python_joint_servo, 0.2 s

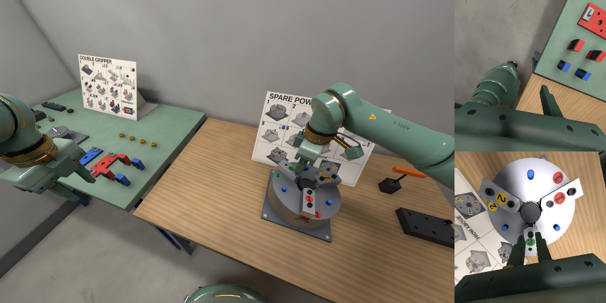R joints 77 48 -66 113 -147 130 141, 448 -225 164, 0 -1 -100, -80 59 -1, 21. L joints 107 86 -95 129 131 -114 -19, 348 376 196, -1 0 -100, 99 -17 -1, 42. Torso joints 323. Base. Camera 152 1 539, 69 1 -72, 1 -100 0
right.servo_j([1.347, 0.837, -1.156, 1.970, -2.559, 2.264, 2.453])
right.gripper.move(0.021)
left.servo_j([1.860, 1.500, -1.651, 2.248, 2.290, -1.990, -0.333])
left.gripper.move(0.042)
torso.move(0.323)
base.move(0.000, 0.000, 0.000)

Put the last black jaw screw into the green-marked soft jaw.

right.servo_j([1.358, 0.951, -1.148, 2.011, -2.500, 2.237, 2.306])
left.servo_j([1.862, 1.498, -1.650, 2.251, 2.292, -1.992, -0.327])
